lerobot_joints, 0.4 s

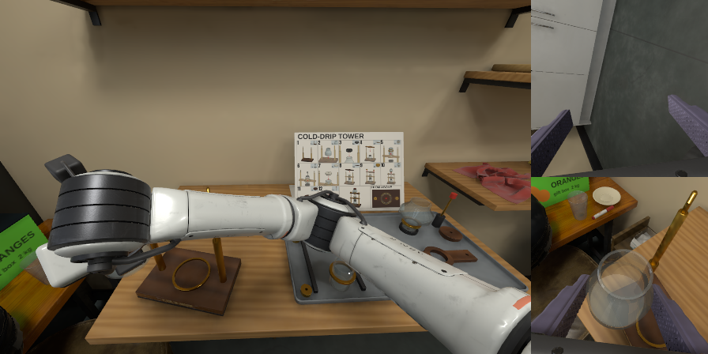R joints 75 3 -66 108 -141 101 64, 492 94 1081, 64 25 -73, 36 -93 0, 79. L joints -54 5 -25 46 104 -43 -83, -319 -28 602, -19 -84 -50, -20 54 -82, 128. Torso joints 387. Base. Head -24 30. Camera 153 -37 1381, 79 -36 -50, -41 -91 0
{"right_j1.pos": 75.3, "right_j2.pos": 3.2, "right_j3.pos": -66.0, "right_j4.pos": 107.7, "right_j5.pos": -141.2, "right_j6.pos": 101.2, "right_j7.pos": 63.5, "right_grip.pos": 62, "left_j1.pos": -54.0, "left_j2.pos": 4.5, "left_j3.pos": -25.2, "left_j4.pos": 45.7, "left_j5.pos": 104.4, "left_j6.pos": -43.5, "left_j7.pos": -83.5, "left_grip.pos": 100, "t1.pos": 386.6, "forward.pos": 0.0, "left.pos": 0.0, "turn_left.pos": 0.0, "pan.pos": -24.3, "tilt.pos": 29.8}

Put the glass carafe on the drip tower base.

{"right_j1.pos": 80.1, "right_j2.pos": 4.6, "right_j3.pos": -78.8, "right_j4.pos": 105.2, "right_j5.pos": -141.8, "right_j6.pos": 105.8, "right_j7.pos": 88.3, "right_grip.pos": 54, "left_j1.pos": -53.9, "left_j2.pos": 4.5, "left_j3.pos": -25.1, "left_j4.pos": 45.5, "left_j5.pos": 104.4, "left_j6.pos": -43.5, "left_j7.pos": -83.5, "left_grip.pos": 100, "t1.pos": 387.0, "forward.pos": -0.1, "left.pos": 0.0, "turn_left.pos": 0.0, "pan.pos": -24.2, "tilt.pos": 29.9}
